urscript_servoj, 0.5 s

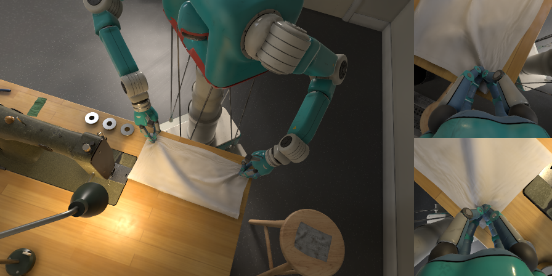R joints 62 5 -88 81 58 -43 141, 323 163 775, 1 55 -84, 68 -62 -39, 0, tips 0 -2 123, 5 0 127, 0 5 122, -7 0 122. L joints -59 7 27 130 -116 61 -107, 93 416 772, 53 -18 -83, 32 -86 39, 0, tips 0 0 121, 5 0 125, 0 -7 122, -7 0 122. Torso joints 474. Camera 414 576 1643, -28 -34 -90, -88 47 9
servoj([1.0894, 0.0877, -1.5370, 1.4081, 1.0109, -0.7475, 2.4551]) # right
rq_move(255) # right
set_thumb([0.000, -0.002, 0.123]) # right
set_index([0.005, 0.000, 0.127]) # right
set_middle([0.000, 0.005, 0.122]) # right
set_ring([-0.007, 0.000, 0.122]) # right
servoj([-1.0331, 0.1155, 0.4702, 2.2641, -2.0182, 1.0651, -1.8647]) # left
rq_move(255) # left
set_thumb([0.000, 0.000, 0.121]) # left
set_index([0.005, 0.000, 0.125]) # left
set_middle([0.000, -0.007, 0.122]) # left
set_ring([-0.007, 0.000, 0.122]) # left
set_torso([0.474])

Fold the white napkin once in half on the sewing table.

servoj([1.1080, 0.0672, -1.5434, 1.3884, 1.0245, -0.7428, 2.4614]) # right
rq_move(254) # right
set_thumb([0.000, 0.006, 0.113]) # right
set_index([-0.020, 0.000, 0.105]) # right
set_middle([0.000, -0.012, 0.106]) # right
set_ring([0.011, 0.000, 0.107]) # right
servoj([-1.0196, 0.1186, 0.4652, 2.2843, -2.0443, 1.0816, -1.8257]) # left
set_thumb([0.000, -0.006, 0.113]) # left
set_index([-0.016, 0.000, 0.106]) # left
set_middle([0.000, 0.009, 0.108]) # left
set_ring([0.009, 0.000, 0.108]) # left
